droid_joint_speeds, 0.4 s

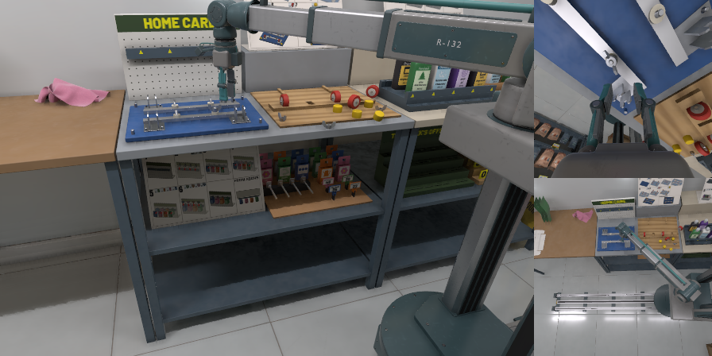R joints 46 92 157 157 0 -92 -7, 583 -562 896, 0 0 -100, -63 -78 0, 34. Torso joints 605. Base. Camera 744 518 1202, -23 -84 -49, -97 25 1

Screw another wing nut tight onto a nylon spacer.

[0.24, -0.02, -0.110, -0.110, 0.00, 0.02, 0.65, 0.64, 0.000, 0.000, 0.000, 0.000]
